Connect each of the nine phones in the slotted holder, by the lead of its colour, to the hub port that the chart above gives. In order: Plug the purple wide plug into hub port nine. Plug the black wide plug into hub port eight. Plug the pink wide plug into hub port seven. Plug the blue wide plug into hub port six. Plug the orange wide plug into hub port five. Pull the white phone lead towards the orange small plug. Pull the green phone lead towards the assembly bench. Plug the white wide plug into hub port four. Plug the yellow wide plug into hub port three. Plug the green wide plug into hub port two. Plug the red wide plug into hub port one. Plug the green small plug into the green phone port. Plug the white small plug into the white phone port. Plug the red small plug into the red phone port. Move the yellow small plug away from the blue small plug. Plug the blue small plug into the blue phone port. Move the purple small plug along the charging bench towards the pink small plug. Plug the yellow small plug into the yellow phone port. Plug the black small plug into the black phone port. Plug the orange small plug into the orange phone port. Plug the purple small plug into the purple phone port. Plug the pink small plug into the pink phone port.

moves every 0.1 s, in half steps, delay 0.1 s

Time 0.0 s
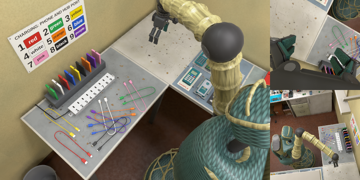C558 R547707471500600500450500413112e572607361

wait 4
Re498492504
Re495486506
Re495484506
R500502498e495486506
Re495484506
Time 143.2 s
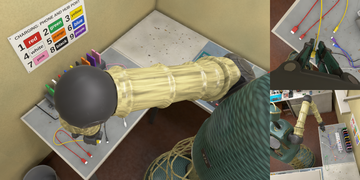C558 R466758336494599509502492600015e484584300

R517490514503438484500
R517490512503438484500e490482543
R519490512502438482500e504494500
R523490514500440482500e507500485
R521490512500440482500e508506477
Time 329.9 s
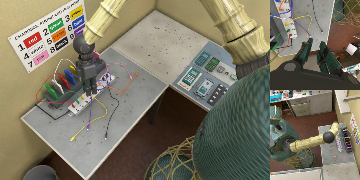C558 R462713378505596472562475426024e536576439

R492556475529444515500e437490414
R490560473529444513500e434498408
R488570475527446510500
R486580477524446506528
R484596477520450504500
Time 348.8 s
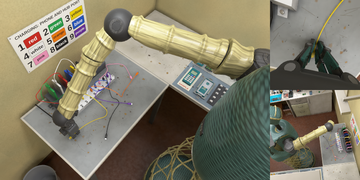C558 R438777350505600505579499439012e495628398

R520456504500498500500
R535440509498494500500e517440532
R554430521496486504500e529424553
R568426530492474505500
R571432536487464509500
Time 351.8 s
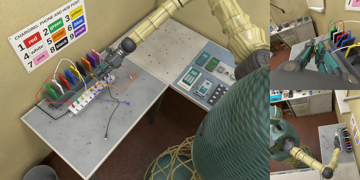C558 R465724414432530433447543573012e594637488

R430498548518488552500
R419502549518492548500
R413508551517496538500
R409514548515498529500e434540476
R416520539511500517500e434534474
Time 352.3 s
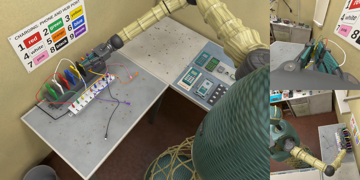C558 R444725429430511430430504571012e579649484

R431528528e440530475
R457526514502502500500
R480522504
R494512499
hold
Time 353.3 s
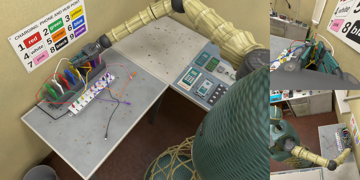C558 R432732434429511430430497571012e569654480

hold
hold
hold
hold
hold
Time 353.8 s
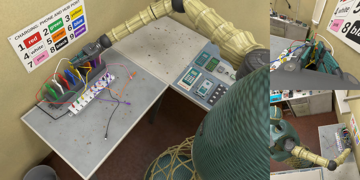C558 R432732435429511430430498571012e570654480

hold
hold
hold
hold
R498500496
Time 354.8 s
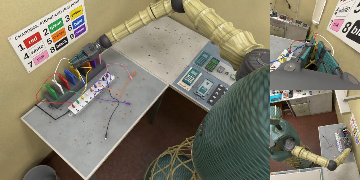C558 R432732434429511430430498571012e569654480

hold
hold
hold
R501502506500508502507
R501504512500516504500
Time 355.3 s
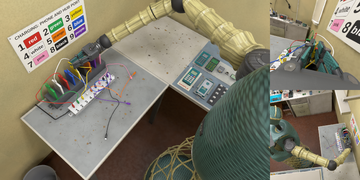C558 R432732434428510431430497572012e571655480

R499506508500514504500
R498508498
R496508496
R496506496
R496506496
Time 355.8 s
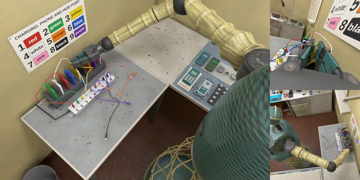C558 R431734436423509436436496577012e572658481

R498508498502500498500
R502506502504500496500
R507506507507500493500
R506506505507500493500
R504506504507500493500
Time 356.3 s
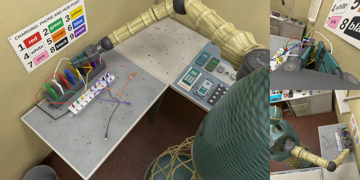C558 R431734436424512437436496577012e572656481

R505506507
R505506507502502496500
hold
R505506507
hold
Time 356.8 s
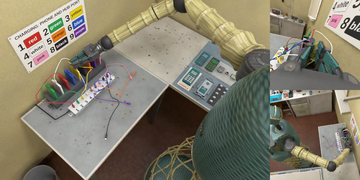C558 R431734436424515437436496577012e572655481

hold
R502506502502500496490
R500506500
hold
R500508498
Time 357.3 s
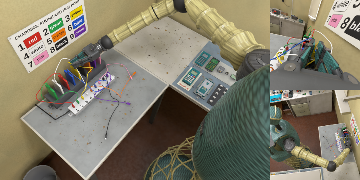C558 R431734436424515437436496577011e572654481

R500512500
R500518500
R502524500
R502526500
R502528500
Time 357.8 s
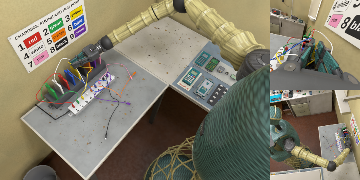C558 R431735436424514437436496577011e571655480

hold
R502520502
R502514502
hold
R504514502
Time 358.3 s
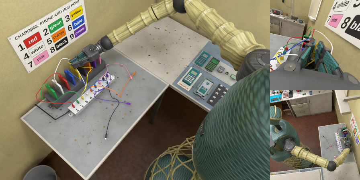C558 R431735436424515437436496576011e571655481

hold
hold
R500514502502478498500
R500514502502458498500e419472465
R498514502505468494500e432470470
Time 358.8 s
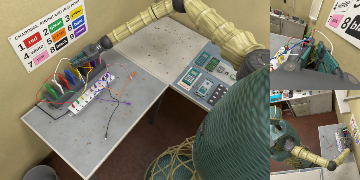C558 R431735436431514429428495569011e563652477

R500512502
R504516504
R504520502502500498500e490498495
R502524500e483494492
R500526500e483496492
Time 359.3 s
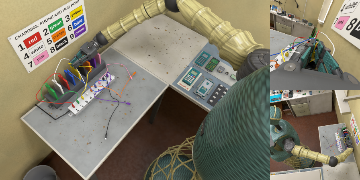C558 R431735436438514423422496562011e558650475

R502522502e488500495
Re494500497
R502514502
R502506500
hold
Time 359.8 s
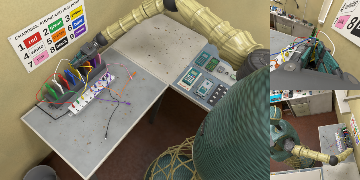C558 R431736436438515423422496562011e558648475

hold
R502504500502498498513
hold
R502506502502500500500
hold
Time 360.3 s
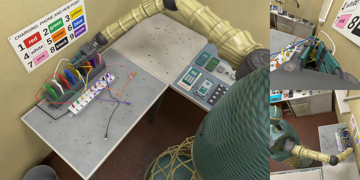C558 R431737436439516423421496562024e558648475

R502498500
R505496507
R513492515
R524476528
R529454535
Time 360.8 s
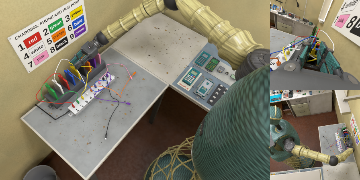C558 R433735439438516423422496562024e561646477

R524422524
R517400508500500498500e546436522
R522414482501508488500e558430523
R529442462502520478500e562426522
R528468454505530470500e553424515
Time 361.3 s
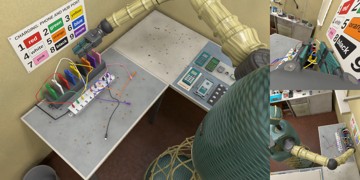C558 R440716441436520426425500566024e575629483

R522488454509536467500e541430508
R518502453511540467500e536450505
R514504455509542469500
R514506455507542468500
R518510453505542466500
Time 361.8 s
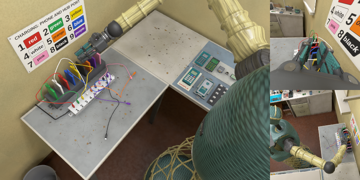C558 R445713429423546455456513589024e585621485

R519510449505542466500
R519512447503540466500e490542501
R519512445501540464500e453496486
R519514439500542460500e428470476
R518516437498540458500
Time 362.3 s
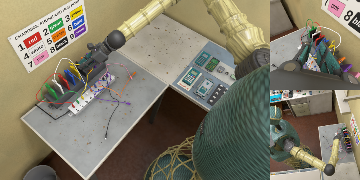C558 R450716415431571484497519598024e580627484

R517518439498538454500
R517522443496538451500
R515522443496538451500e398472445
R515522445498540452500e403482443
R519524447498544454500
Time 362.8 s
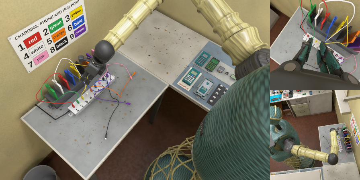C558 R456722399465594501540514590024e554619472

R521528450498546458500
R523528448499550464500e426504447
R527532446500554476500e442512457
R531534447501556486500e455516466
R535534445500556496500e466514473
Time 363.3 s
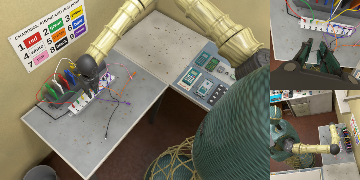C558 R463729384498600507579497561024e536620459

R535536445500554502500e472518477
R537544443500554502500e472526477
R535548443498554504528e474530480
R536560439500550504500e470538477
R538570439500546504500e465548469
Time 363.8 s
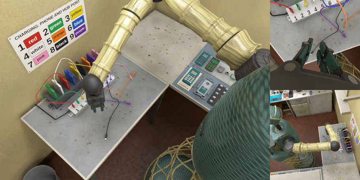C558 R472741369501600507599498514032e528628453

R535582441500534502500e465558467
R529590446500524502500e465566467
R519586462500514502500e474558472
R512574477e482550476
R505552488e491536487
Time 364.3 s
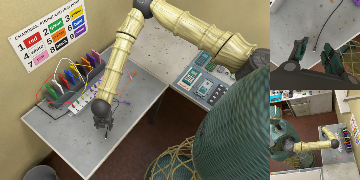C558 R480763355501600508599500490052e520643444

R503532494
R500514498
hold
hold
hold
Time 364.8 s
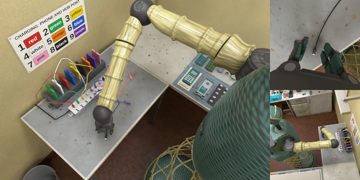C558 R480770354501600507600500490052e519646443

R500502500500500500471
R502506498
R504510498500498500500
R506514499
R506520497498496500500
R504524496498494500500
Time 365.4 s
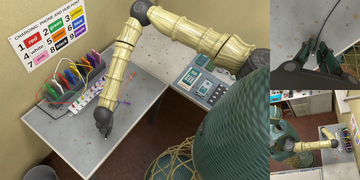C558 R481772354501600507600500491023e519648442

R502522498e500518498
R502518498500498500500
R502514498
R500508498
R500508498502500500486
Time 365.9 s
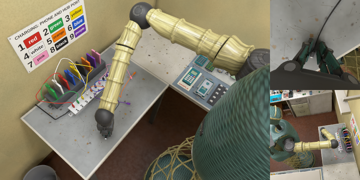C558 R482777354501600506600500494023e518651442

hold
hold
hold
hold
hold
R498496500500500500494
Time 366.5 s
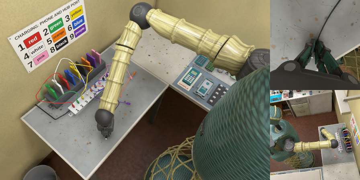C558 R482777353501600507600499494011e518651441

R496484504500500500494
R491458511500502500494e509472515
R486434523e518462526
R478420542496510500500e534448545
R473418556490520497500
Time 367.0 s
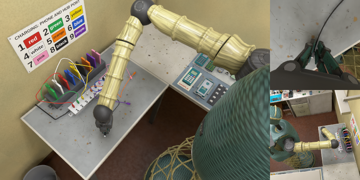C558 R479767357501600506600499493012e522642447

R472420564485528493500e562462568
R476428564479534490500e572484571
R484440565473542486500e578496571
R490450563470544481500e577504565
R497460560470544477500e571514555
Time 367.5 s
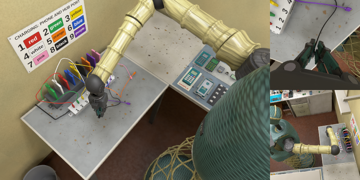C558 R474747374509599486592486463011e542637465

R503464558470544473500e570520548
R507466557471546469500e565522542
R511472555473544467500e559522535
R515476556473542465500e555522531
R517474558475540464500e552520527
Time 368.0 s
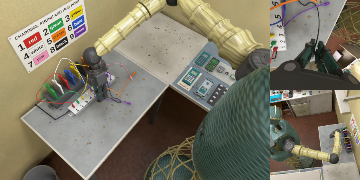C558 R475738390521586454562452438011e559642476

R521478558477538460500
R521480558480538458500
R521482562484538456500
R520482566486538455500
R514482566490540457500e537510515
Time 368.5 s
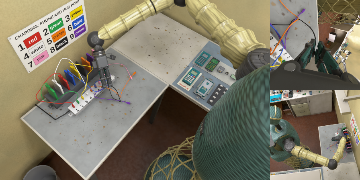C558 R481732407528566430514425435011e570645481

R510484565492542457500
R503486562492542459500
R493486562493546463500
R485490557493548465500
R477490552493548467500
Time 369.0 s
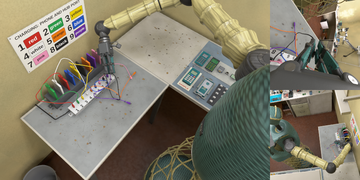C558 R481728425517550415459425448011e580646485

R472492548491550469500
R468492541489552471500e533508509
R467494537484552473500e535516509
R465496533480552472500
R459496529476552472500
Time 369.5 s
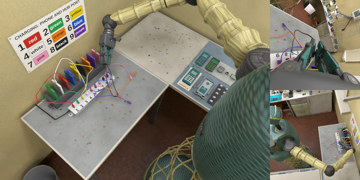C558 R473726437488538408422439485011e587648486

R458494526474550474500
R456496520470548471500
R452496518466546471500
R448496516464542471500
R441498513464540471500
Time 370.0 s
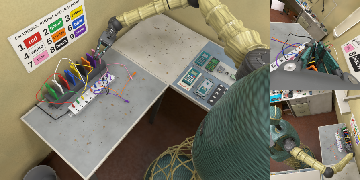C558 R461725444456521413413466536011e590652487

R427500504462536471500e475530490
R420506495464528473500e457532484
R427520490478516482500e444530479
R439532483491506491500e442530477
R463532485e464524481
